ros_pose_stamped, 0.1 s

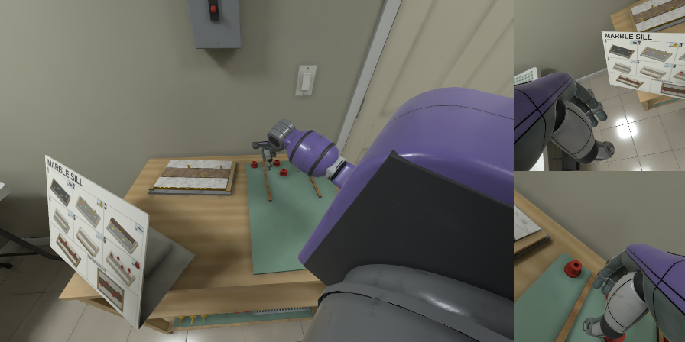R 471 -528 84, 0 0 -100, 76 -65 0, 42, tips 15 18 124, 24 75 125, 7 75 125, -10 40 66. L 559 292 503, -37 21 -91, -79 44 42, 30, tips 15 -24 125, 23 -69 125, 6 -69 125, -10 -40 66. Base. Head -49 41. Camera 122 -63 548, 50 -56 -66, -75 -66 0
right_pose: {position: {x: 0.4714, y: -0.5276, z: 0.0844}, orientation: {x: -0.907, y: -0.421, z: 0.000, w: 0.000}}
right_gripper: {position: 0.0419}
right_thumb: {thumb_x: 0.0147, thumb_y: 0.0183, thumb_z: 0.1240}
right_index: {index_x: 0.0235, index_y: 0.0752, index_z: 0.1249}
right_middle: {middle_x: 0.0065, middle_y: 0.0752, middle_z: 0.1254}
right_ring: {ring_x: -0.0098, ring_y: 0.0402, ring_z: 0.0659}
left_pose: {position: {x: 0.5586, y: 0.2924, z: 0.5032}, orientation: {x: 0.495, y: -0.842, z: -0.186, w: 0.109}}
left_gripper: {position: 0.0298}
left_thumb: {thumb_x: 0.0152, thumb_y: -0.0244, thumb_z: 0.1246}
left_index: {index_x: 0.0234, index_y: -0.0691, index_z: 0.1249}
left_middle: {middle_x: 0.0059, middle_y: -0.0692, middle_z: 0.1252}
left_ring: {ring_x: -0.0101, ring_y: -0.0402, ring_z: 0.0658}
base: {forward: 0.0000, left: 0.0000, turn_left: 0.000}
head: {pan: -0.847, tilt: 0.721}

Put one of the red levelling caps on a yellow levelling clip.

right_pose: {position: {x: 0.4427, y: -0.5803, z: 0.0822}, orientation: {x: -0.902, y: -0.432, z: 0.000, w: 0.001}}
right_thumb: {thumb_x: 0.0148, thumb_y: 0.0184, thumb_z: 0.1240}
right_index: {index_x: 0.0235, index_y: 0.0753, index_z: 0.1249}
right_middle: {middle_x: 0.0066, middle_y: 0.0751, middle_z: 0.1253}
right_ring: {ring_x: -0.0098, ring_y: 0.0408, ring_z: 0.0653}
left_pose: {position: {x: 0.5584, y: 0.2923, z: 0.5034}, orientation: {x: 0.495, y: -0.842, z: -0.187, w: 0.109}}
left_gripper: {position: 0.0297}
left_thumb: {thumb_x: 0.0154, thumb_y: -0.0241, thumb_z: 0.1247}
left_middle: {middle_x: 0.0059, middle_y: -0.0694, middle_z: 0.1258}
left_ring: {ring_x: -0.0101, ring_y: -0.0402, ring_z: 0.0659}
base: {forward: 0.0001, left: 0.0001, turn_left: 0.000}
head: {pan: -0.845, tilt: 0.721}
